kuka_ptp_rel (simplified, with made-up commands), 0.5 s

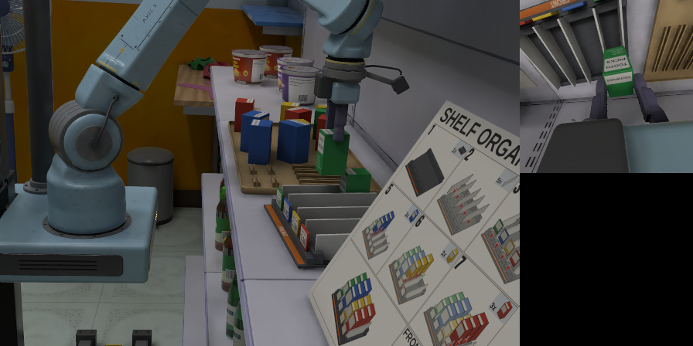R joints -23 32 -68 99 7 84 98, 492 -181 151, 0 0 -100, -10 99 0, 34. Torso joints 541. Base. Camera 251 -1193 413, 11 94 -31, 99 -10 6

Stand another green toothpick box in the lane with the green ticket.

PTP_REL {A1 1.58, A2 3.72, A3 2.53, A4 5.18, A5 7.75, A6 -8.21, A7 -1.03}
GRIP(33.4)
